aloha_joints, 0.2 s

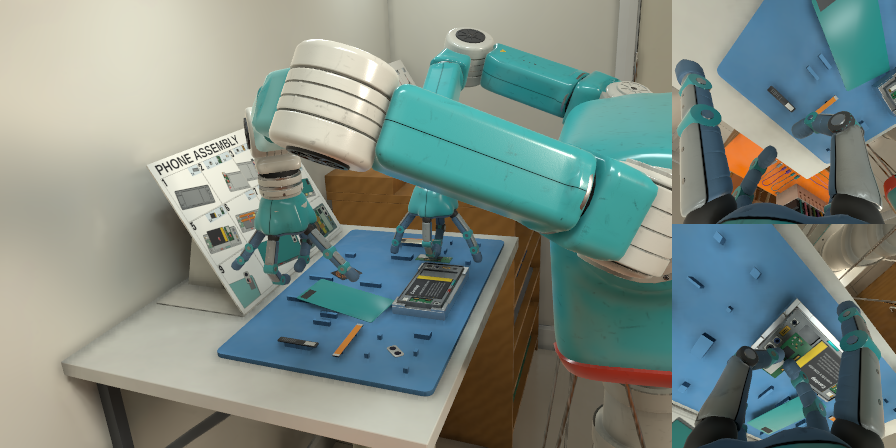R joints 111 41 -92 119 104 -69 8, 346 -65 62, 0 0 -100, 5 100 0, 3, tips 0 -9 121, 76 0 122, 0 8 121, -75 0 122. L joints 116 58 -104 98 -63 75 -37, 481 207 125, -1 0 -100, -2 -100 0, 26, tips 0 20 111, 94 0 110, 0 -20 111, -96 0 109. Torso joints 340. Base. Camera 83 892 480, 40 -85 -33, -91 -39 -9
[2.032, 1.020, -1.815, 1.706, -1.100, 1.314, -0.651, 0.21, 0.000, 0.020, 0.111, 0.094, 0.000, 0.110, 0.000, -0.020, 0.111, -0.096, 0.000, 0.109, 1.933, 0.721, -1.611, 2.073, 1.813, -1.211, 0.147, 0.03, 0.000, -0.009, 0.121, 0.076, 0.000, 0.122, 0.000, 0.008, 0.121, -0.075, 0.000, 0.122, 0.340, 0.000, 0.000, 0.000]

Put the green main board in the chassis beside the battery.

[2.032, 1.020, -1.815, 1.706, -1.100, 1.313, -0.651, 0.21, 0.000, 0.020, 0.111, 0.096, 0.000, 0.108, 0.000, -0.020, 0.111, -0.095, 0.000, 0.109, 1.932, 0.683, -1.614, 2.079, 1.797, -1.201, 0.196, 0.00, 0.000, -0.006, 0.120, 0.075, 0.000, 0.122, 0.000, 0.004, 0.119, -0.076, 0.000, 0.122, 0.340, 0.000, 0.000, 0.000]
